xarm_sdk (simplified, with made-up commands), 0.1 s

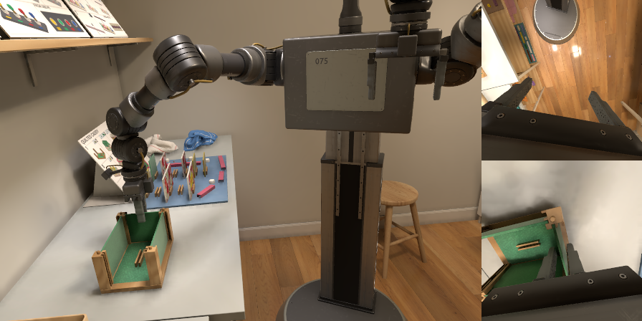R 456 -516 101, 0 0 -100, -89 -46 0, 21. L 356 150 439, 0 0 -100, 0 100 0, 110. Base. Camera 1134 149 576, -84 -41 -34, -41 91 -8
right.set_servo_cartesian([456.3, -516.4, 100.8, -179.9, -0.2, -62.9])
right.set_gripper_position(165)
left.set_servo_cartesian([356.1, 150.2, 439.1, -180.0, 0.0, -179.9])
left.set_gripper_position(850)
base.move(0.0, 0.0, 0.0)

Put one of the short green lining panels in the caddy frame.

right.set_servo_cartesian([455.9, -516.6, 101.7, -179.9, -0.2, -62.9])
right.set_gripper_position(210)
left.set_servo_cartesian([356.2, 150.3, 439.0, -180.0, 0.0, -179.9])
